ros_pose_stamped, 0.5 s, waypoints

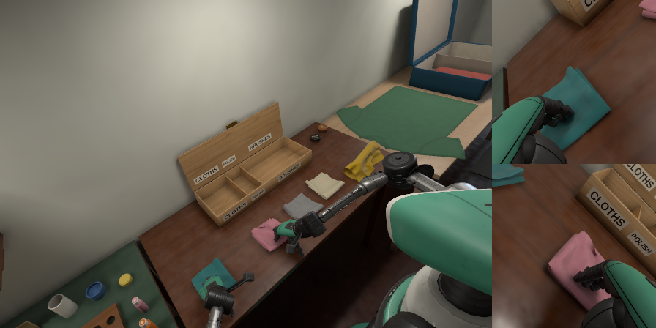R 479 -16 820, -5 -1 -100, 99 15 -5, 96, tips 15 -12 123, 21 103 125, 4 104 125, -12 106 122, -28 104 102. L 494 281 819, -6 1 -100, -99 10 6, 96, tips 15 11 123, 22 -105 124, 4 -106 125, -13 -106 122, -28 -104 103. Base. Camera 97 329 1692, 65 -40 -65, -62 -77 -15
right_pose: {position: {x: 0.4788, y: -0.0157, z: 0.8197}, orientation: {x: -0.652, y: -0.758, z: 0.021, w: 0.017}}
right_gripper: {position: 0.0960}
right_thumb: {thumb_x: 0.0148, thumb_y: -0.0116, thumb_z: 0.1230}
right_index: {index_x: 0.0209, index_y: 0.1030, index_z: 0.1251}
right_middle: {middle_x: 0.0036, middle_y: 0.1044, middle_z: 0.1250}
right_ring: {ring_x: -0.0125, ring_y: 0.1055, ring_z: 0.1219}
right_little: {little_x: -0.0279, little_y: 0.1039, little_z: 0.1025}
left_pose: {position: {x: 0.4944, y: 0.2805, z: 0.8193}, orientation: {x: 0.671, y: -0.741, z: -0.023, w: 0.018}}
left_gripper: {position: 0.0960}
left_thumb: {thumb_x: 0.0147, thumb_y: 0.0109, thumb_z: 0.1230}
left_index: {index_x: 0.0216, index_y: -0.1046, index_z: 0.1243}
left_middle: {middle_x: 0.0037, middle_y: -0.1065, middle_z: 0.1246}
left_ring: {ring_x: -0.0129, ring_y: -0.1055, ring_z: 0.1217}
left_little: {little_x: -0.0282, little_y: -0.1036, little_z: 0.1027}
base: {forward: 0.0000, left: 0.0000, turn_left: 0.000}

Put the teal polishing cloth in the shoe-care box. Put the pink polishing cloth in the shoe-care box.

right_pose: {position: {x: 0.4590, y: -0.0156, z: 0.8166}, orientation: {x: -0.652, y: -0.758, z: 0.016, w: 0.017}}
right_thumb: {thumb_x: 0.0147, thumb_y: -0.0117, thumb_z: 0.1230}
right_index: {index_x: 0.0210, index_y: 0.1049, index_z: 0.1239}
right_middle: {middle_x: 0.0046, middle_y: 0.1054, middle_z: 0.1250}
right_ring: {ring_x: -0.0123, ring_y: 0.1052, ring_z: 0.1219}
right_little: {little_x: -0.0285, little_y: 0.1033, little_z: 0.1030}
left_pose: {position: {x: 0.4643, y: 0.2806, z: 0.8140}, orientation: {x: 0.671, y: -0.741, z: -0.020, w: 0.022}}
left_thumb: {thumb_x: 0.0148, thumb_y: 0.0110, thumb_z: 0.1230}
left_index: {index_x: 0.0206, index_y: -0.1049, index_z: 0.1242}
left_middle: {middle_x: 0.0049, middle_y: -0.1044, middle_z: 0.1260}
left_ring: {ring_x: -0.0128, ring_y: -0.1056, ring_z: 0.1217}
left_little: {little_x: -0.0280, little_y: -0.1037, little_z: 0.1028}
base: {forward: 0.0001, left: 0.0001, turn_left: 0.000}
